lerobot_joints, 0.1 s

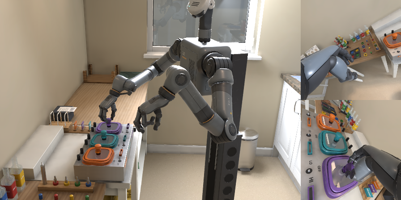R joints 14 54 -39 118 34 -55 28, 525 -174 1010, -1 1 -100, 89 45 0, 24, tips 16 26 123, 25 67 125, 6 67 124, -13 41 60. L joints 6 37 29 130 46 -107 7, 455 435 1240, 0 -1 -100, -100 -1 0, 36, tips 17 -20 124, 26 -73 124, 6 -73 124, -13 -40 67. Torso joints 843. Base. Camera 734 1464 1767, -25 -90 -36, -96 26 1
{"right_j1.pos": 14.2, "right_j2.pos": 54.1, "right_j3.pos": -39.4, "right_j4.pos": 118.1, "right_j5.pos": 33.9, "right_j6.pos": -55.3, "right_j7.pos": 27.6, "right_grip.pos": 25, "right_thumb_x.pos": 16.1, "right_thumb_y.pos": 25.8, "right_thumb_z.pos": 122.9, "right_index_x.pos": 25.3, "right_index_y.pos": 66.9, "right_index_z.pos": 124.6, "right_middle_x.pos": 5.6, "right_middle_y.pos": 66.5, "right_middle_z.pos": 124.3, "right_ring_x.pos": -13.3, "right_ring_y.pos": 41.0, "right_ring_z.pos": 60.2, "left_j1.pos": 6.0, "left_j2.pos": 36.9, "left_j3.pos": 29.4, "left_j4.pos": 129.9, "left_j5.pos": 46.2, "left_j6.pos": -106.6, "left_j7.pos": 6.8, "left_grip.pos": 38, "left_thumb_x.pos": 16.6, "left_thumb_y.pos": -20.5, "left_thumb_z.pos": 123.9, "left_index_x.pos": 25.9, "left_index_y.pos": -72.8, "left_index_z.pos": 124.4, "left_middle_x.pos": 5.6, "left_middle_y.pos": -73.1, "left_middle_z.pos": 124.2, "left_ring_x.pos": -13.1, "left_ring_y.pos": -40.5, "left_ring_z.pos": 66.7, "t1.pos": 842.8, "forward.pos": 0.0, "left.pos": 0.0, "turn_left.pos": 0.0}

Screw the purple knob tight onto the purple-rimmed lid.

{"right_j1.pos": 10.4, "right_j2.pos": 41.7, "right_j3.pos": -38.9, "right_j4.pos": 117.5, "right_j5.pos": 9.4, "right_j6.pos": -71.6, "right_j7.pos": 53.9, "right_grip.pos": 10, "right_thumb_x.pos": 17.1, "right_thumb_y.pos": 29.1, "right_thumb_z.pos": 122.6, "right_index_x.pos": 25.4, "right_index_y.pos": 63.4, "right_index_z.pos": 123.9, "right_middle_x.pos": 5.6, "right_middle_y.pos": 65.2, "right_middle_z.pos": 123.5, "right_ring_x.pos": -13.2, "right_ring_y.pos": 41.2, "right_ring_z.pos": 60.0, "left_j1.pos": 5.9, "left_j2.pos": 36.8, "left_j3.pos": 29.4, "left_j4.pos": 129.9, "left_j5.pos": 46.1, "left_j6.pos": -106.5, "left_j7.pos": 6.7, "left_grip.pos": 38, "left_thumb_x.pos": 16.5, "left_thumb_y.pos": -20.5, "left_thumb_z.pos": 123.9, "left_index_x.pos": 25.9, "left_index_y.pos": -73.1, "left_index_z.pos": 124.4, "left_middle_x.pos": 5.6, "left_middle_y.pos": -73.8, "left_middle_z.pos": 124.3, "left_ring_x.pos": -13.2, "left_ring_y.pos": -40.4, "left_ring_z.pos": 66.8, "t1.pos": 843.3, "forward.pos": 0.0, "left.pos": 0.0, "turn_left.pos": 0.0}
